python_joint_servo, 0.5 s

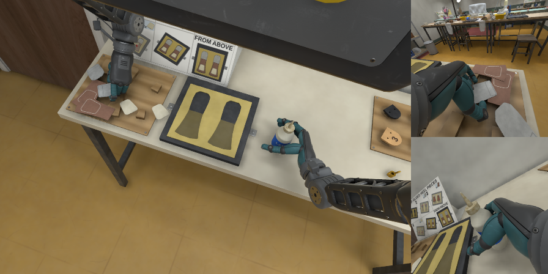R joints -20 23 -43 53 12 48 72, 180 -125 54, 20 89 -41, 97 -22 0, 83, tips 15 -2 125, 21 96 126, 4 96 125, -12 97 122. L joints 16 35 -68 47 72 -76 -129, 161 406 11, -25 37 -89, 83 56 0, 34, tips 15 -13 110, 16 -80 111, 6 -44 74, -10 -40 66. Torso joints 665. Base. Camera -280 -44 793, 45 12 -88, 35 -93 5
right.servo_j([-0.351, 0.395, -0.748, 0.921, 0.204, 0.840, 1.260])
right.gripper.move(0.083)
right.move_thumb(0.015, -0.002, 0.125)
right.move_index(0.021, 0.096, 0.126)
right.move_middle(0.004, 0.096, 0.125)
right.move_ring(-0.012, 0.097, 0.122)
left.servo_j([0.273, 0.609, -1.189, 0.818, 1.260, -1.322, -2.244])
left.gripper.move(0.034)
left.move_thumb(0.015, -0.013, 0.110)
left.move_index(0.016, -0.080, 0.111)
left.move_middle(0.006, -0.044, 0.074)
left.move_ring(-0.010, -0.040, 0.066)
torso.move(0.665)
base.move(0.000, 0.000, 0.000)

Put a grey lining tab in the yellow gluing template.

right.servo_j([-0.351, 0.397, -0.747, 0.924, 0.204, 0.839, 1.260])
right.move_middle(0.004, 0.095, 0.125)
left.servo_j([0.274, 0.595, -1.189, 0.794, 1.257, -1.311, -2.252])
left.gripper.move(0.028)
left.move_thumb(0.015, -0.017, 0.109)
left.move_index(0.016, -0.076, 0.110)
left.move_middle(0.006, -0.044, 0.069)
left.move_ring(-0.010, -0.040, 0.061)
